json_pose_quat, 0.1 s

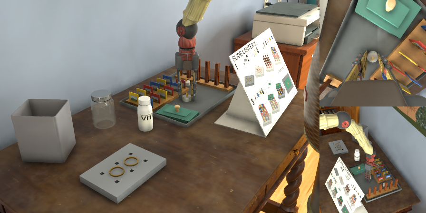R 625 -217 28, -1 0 -100, 96 26 -1, 34. Base. Camera 350 1041 629, 27 -85 -45, -96 -28 -3
{"arm": {"position": [0.625, -0.217, 0.028], "rotation": [0.002, -0.607, -0.795, 0.002], "gripper": 0.034}, "base": [0.000, 0.000, 0.000]}

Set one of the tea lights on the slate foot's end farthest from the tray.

{"arm": {"position": [0.625, -0.217, 0.036], "rotation": [0.001, -0.607, -0.795, 0.002], "gripper": 0.031}}
